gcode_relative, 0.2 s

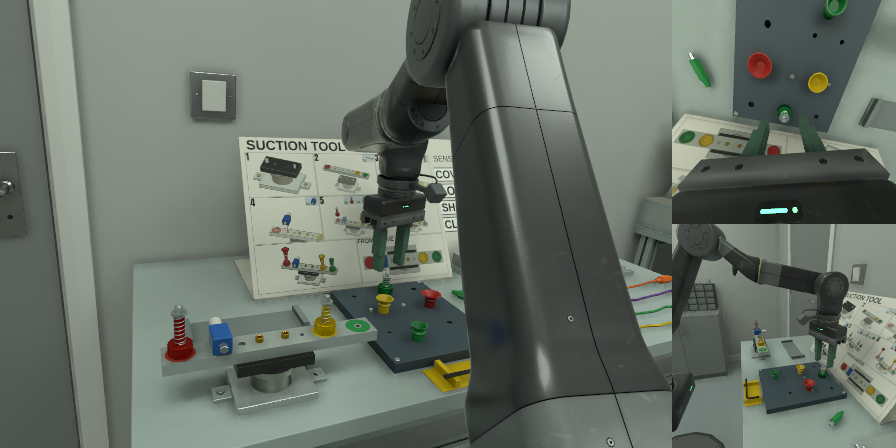R 662 -190 78, 0 0 -100, -30 95 0, 42. Base. Camera 18 194 364, 88 -38 -29, -37 -92 7

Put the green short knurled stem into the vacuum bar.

G91 G1 X0.0 Y-0.1 Z-6.7
